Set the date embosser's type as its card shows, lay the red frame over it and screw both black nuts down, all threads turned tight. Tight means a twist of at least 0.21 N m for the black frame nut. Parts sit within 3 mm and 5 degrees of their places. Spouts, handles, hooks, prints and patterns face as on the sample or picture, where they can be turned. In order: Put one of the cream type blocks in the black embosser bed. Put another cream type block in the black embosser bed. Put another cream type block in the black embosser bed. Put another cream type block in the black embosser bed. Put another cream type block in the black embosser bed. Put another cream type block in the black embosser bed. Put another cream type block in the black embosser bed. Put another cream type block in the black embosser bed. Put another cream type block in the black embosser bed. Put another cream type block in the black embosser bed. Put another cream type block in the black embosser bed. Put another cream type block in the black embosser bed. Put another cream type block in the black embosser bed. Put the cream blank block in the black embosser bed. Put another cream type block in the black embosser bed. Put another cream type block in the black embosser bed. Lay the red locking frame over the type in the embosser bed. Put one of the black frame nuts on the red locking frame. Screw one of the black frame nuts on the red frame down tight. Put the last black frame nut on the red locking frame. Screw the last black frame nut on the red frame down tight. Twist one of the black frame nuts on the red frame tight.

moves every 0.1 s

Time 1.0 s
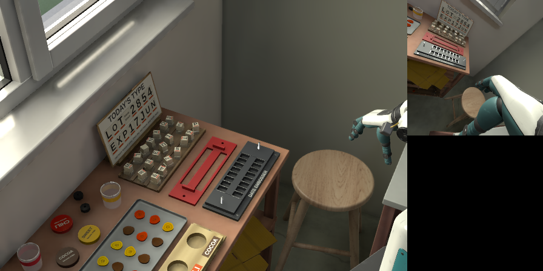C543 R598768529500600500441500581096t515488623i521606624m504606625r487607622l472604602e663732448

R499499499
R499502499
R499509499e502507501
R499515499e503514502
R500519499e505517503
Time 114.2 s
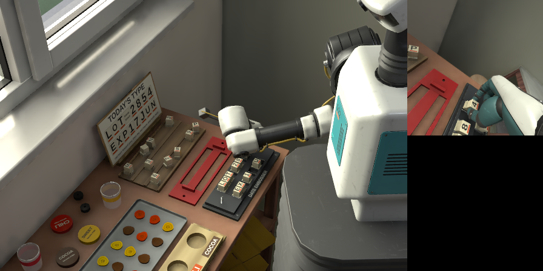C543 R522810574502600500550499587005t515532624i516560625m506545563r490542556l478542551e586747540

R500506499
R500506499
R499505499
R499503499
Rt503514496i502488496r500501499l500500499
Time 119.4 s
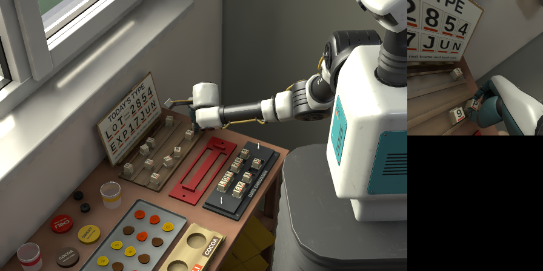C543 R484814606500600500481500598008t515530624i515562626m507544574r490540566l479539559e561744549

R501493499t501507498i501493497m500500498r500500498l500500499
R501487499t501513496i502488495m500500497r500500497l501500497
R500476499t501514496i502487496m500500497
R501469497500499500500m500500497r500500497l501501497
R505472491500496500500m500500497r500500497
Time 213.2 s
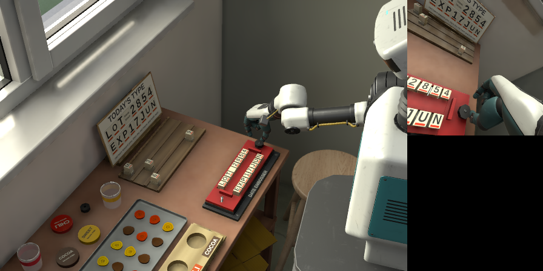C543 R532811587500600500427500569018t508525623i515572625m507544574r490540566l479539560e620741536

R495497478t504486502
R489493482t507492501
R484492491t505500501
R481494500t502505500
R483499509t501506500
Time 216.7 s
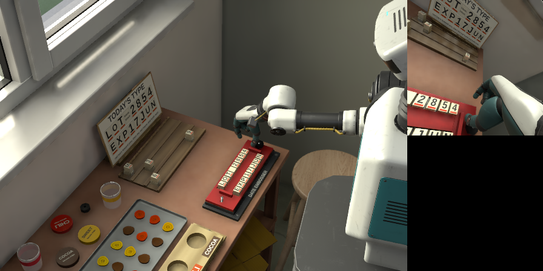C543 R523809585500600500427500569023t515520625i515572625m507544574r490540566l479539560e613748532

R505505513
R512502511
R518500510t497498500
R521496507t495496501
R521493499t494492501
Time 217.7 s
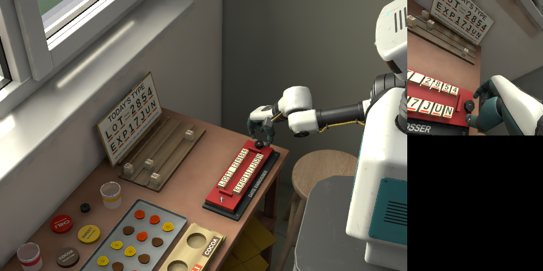C543 R533807582500600500427500569023t514520624i515572625m507544574r490540566l479539560e624737538

hold
hold
hold
R497494498
R492488497
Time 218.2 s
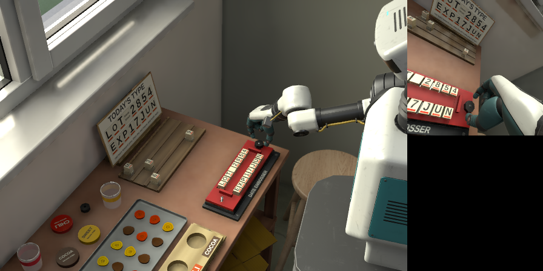C543 R533806582500600500427500569022t515521625i515572625m507544574r490540566l479539560e624736538

R482477495500499500500
R471469493
R459470491500498500500
R451479488500497500500
R447489487
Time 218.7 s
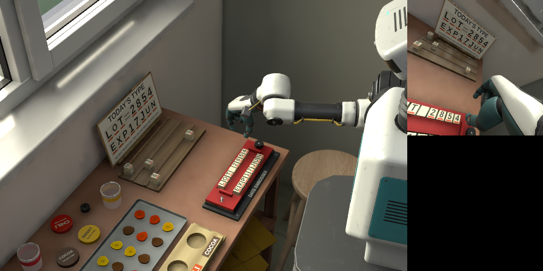C543 R514794578500600500425500566022t515521625i515572625m507544574r490540566l479539560e612746536

R447495487500498500500
R447498487500497500500
R447498487501497500500
R447498486501497500500
R449498486
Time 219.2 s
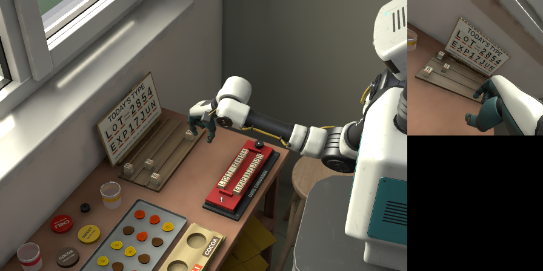C543 R487794571500600500422500563022t515521625i515572625m507544574r490540566l479539560e578760519

R455498488500498500500
R464498491
R478498494501499500500
R489498496
hold
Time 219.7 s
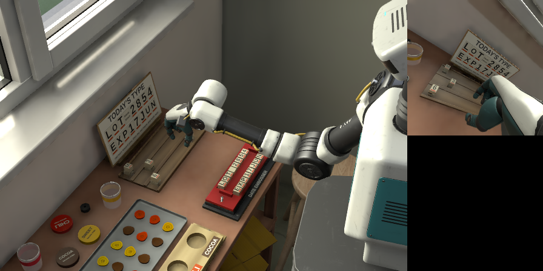C543 R474794568501600500421500561022t515521625i515572625m507544574r490540566l479539560e560759513

R500498499500500501500
hold
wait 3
R502498499
hold
hold
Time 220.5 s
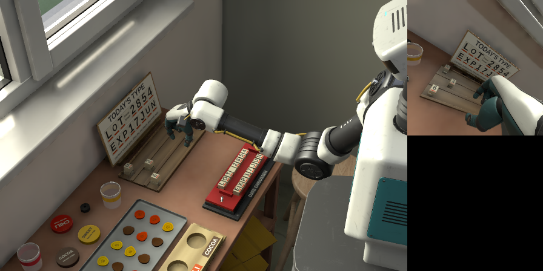C543 R474794568500600500421500561022t515521625i515572625m507544574r490540566l479539560e561759513

R501498499
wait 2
B503502503
B511510512
B522521524
B532530534
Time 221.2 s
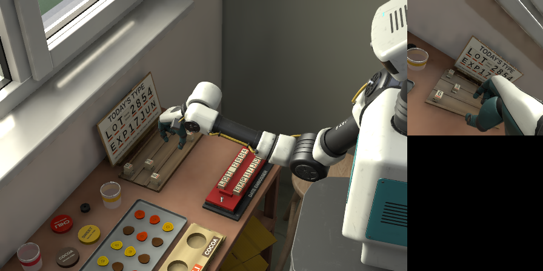C543 R466793563499600500419499559022t515521625i515572625m507544574r490540566l479539560e553759510

B537535540
B536535539
B531530533
B521520523
B509509511
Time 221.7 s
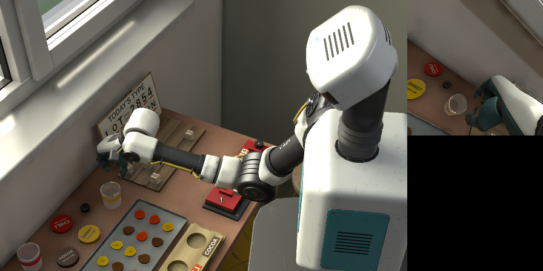C543 R428794535501600500412500548022t515521625i515572625m507544574r490540566l479539560e524759495

hold
hold
hold
hold
R496499496
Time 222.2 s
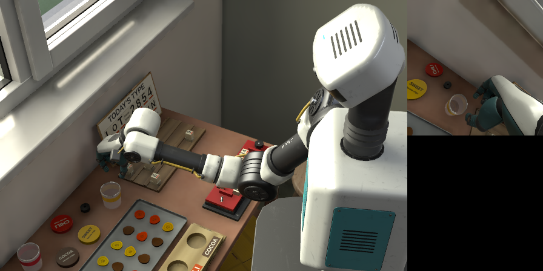C543 R429794536500600500412500548022t515521625i515572625m507544574r490540566l479539560e524759495

hold
hold
hold
R499498498
R495498496
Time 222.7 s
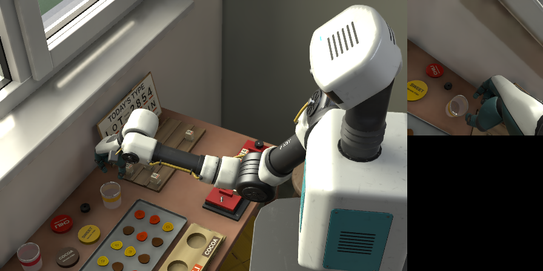C543 R428794535500600500412500548022t515521625i515572625m507544574r490540566l479539560e523759495

R487501493
R479505490
R470515486
R465525484
R467532485
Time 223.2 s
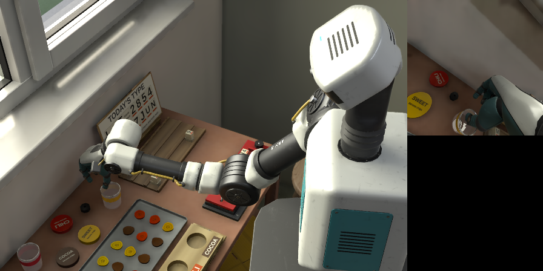C543 R416800530500600500412500548022t515521625i515572625m507544574r490540566l479539560e512754488

R473531487
R484523491
R492512495
R498504498
hold
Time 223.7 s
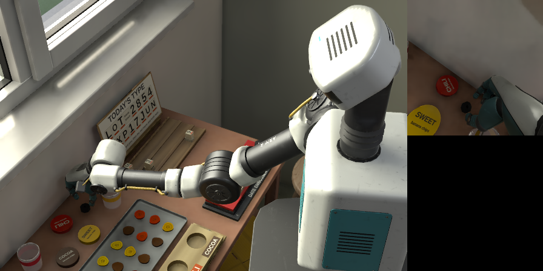C543 R408811527500600500412500548022t515521625i515572625m507544574r490540566l479539560e502748485

hold
R501503499500496500500
R501509499500493500500
R501512500500494500500
R501511499
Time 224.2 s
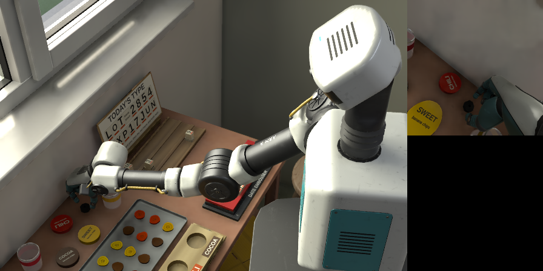C543 R408815527500600500409500542022t515521625i515572625m507544574r490540566l479539560e501747486

R501509499
R501507498
hold
hold
hold
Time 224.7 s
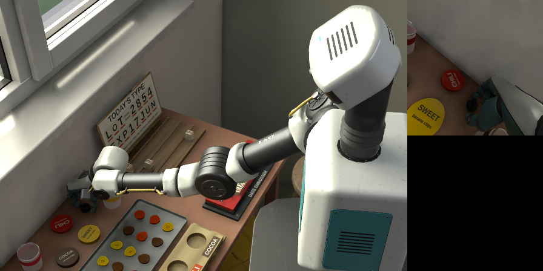C543 R408818526500600500409500541022t515521625i515572625m507544574r490540566l479539560e500746486

R501499499t500505500i500495500
R501500500
Rt500505500i500495500
R501499499t500505500i500495500
Rt500505500i500495500
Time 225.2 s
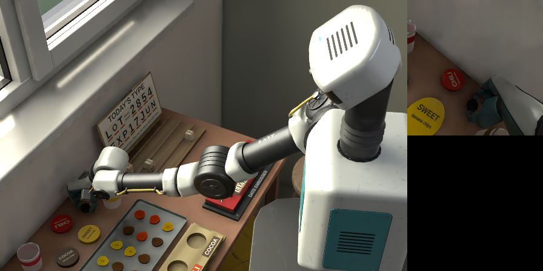C543 R408819527500600500409500541013t515527625i515566626m507544574r490540566l479539560e499745486

R501497499t500502500i500497500
R501496499t501506498i501493498l500500499
R501496499t501512496i502487496m500500497r500500497l500500497
R501493499t502518494i503483494
R501487499m500500497r500500497l501500497
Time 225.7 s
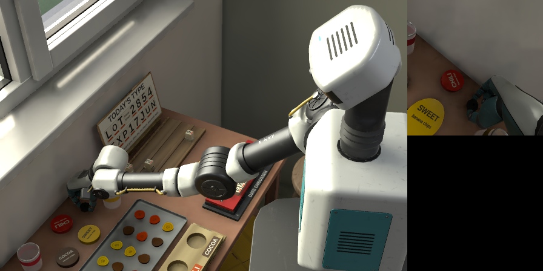C543 R408817527500600500409500541010t515529624i516564625m507544571r490540563l479539557e500746486

R502476499m500500497r500500497l501501497
R502466499m500500497
R507460500500498500500i502483495m500500497r500500497l500500498
R515460501500495500500m500500497r500501497l500500498
R528464502500491500500
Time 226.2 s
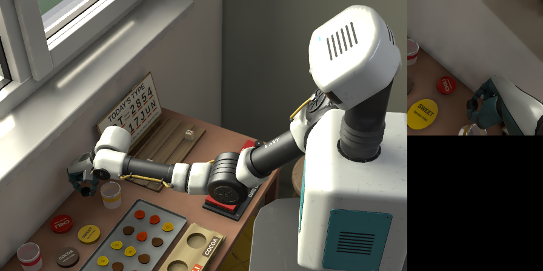C543 R412801527500600500407500538010t515529624i516565626m507544567r490540559l479540554e507751487

R539469503500488500500m500500497r500501498l500501498
R548479504500485500500
R554489505500483500500
R558496506499482499500i502483494m500501498r500501499l500501499
R560498506499482499500
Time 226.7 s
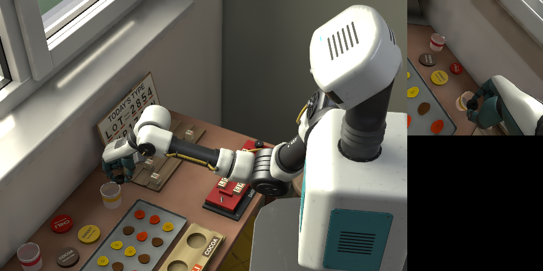C543 R438794530500600500401500511010t515529624i515564625m507545563r490542557l478541552e532760500

R560499506500482499500
R559499505500482500500r499501499
R557499505499482500500
R554499505499483500500
R549499505499485499500
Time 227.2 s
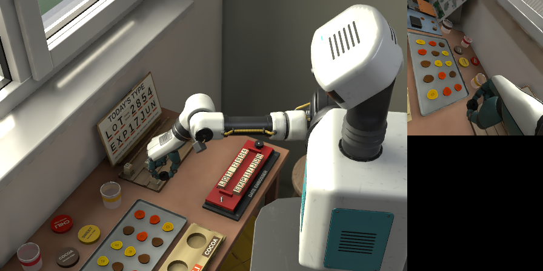C543 R466794533500600501402500480011t515529624i515564625m507545563r490542556l478542551e567746526

R543499505499487499500
R531499503499490500500
R518499501499494500500
R507499500
hold
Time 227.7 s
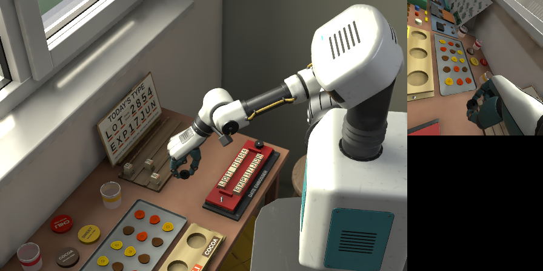C543 R478794534500600500405500468011t515529624i515564625m507545563r490542556l478542551e575718543

hold
hold
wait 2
R499499499
hold
hold
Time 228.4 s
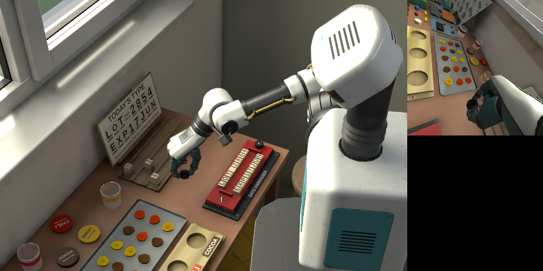C543 R478794534500600500405500469011t515529624i515564625m507545563r490542556l478542551e575718543

hold
B498504494
B492514479
B486526461
B482533449
